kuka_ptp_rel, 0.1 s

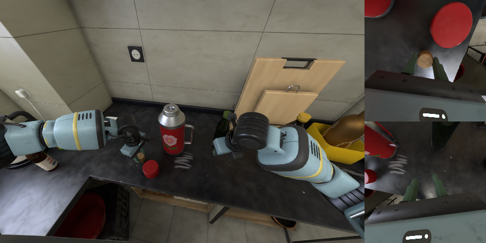R joints 78 35 -55 124 52 -105 -126, 466 -136 156, 33 9 -94, 26 -96 0, 38. L joints 108 43 -104 99 -99 72 -50, 498 223 41, 0 0 -100, -95 32 0, 39. Torso joints 418. Base. Head 3 43. Camera 191 4 571, 73 3 -68, 5 -100 0

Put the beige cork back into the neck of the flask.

L: PTP_REL {A1 1.34, A2 -0.03, A3 0.90, A4 0.56, A5 1.23, A6 1.65, A7 0.15}
L: GRIP(28.5)
